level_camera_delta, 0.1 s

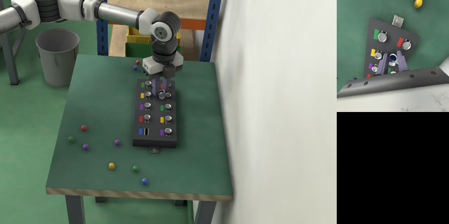R 46 854 990, 0 100 0, 85 0 53, 24. Camera 1701, 6 69 72, 100 -8 0

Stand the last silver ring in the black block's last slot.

R497490502500500500498
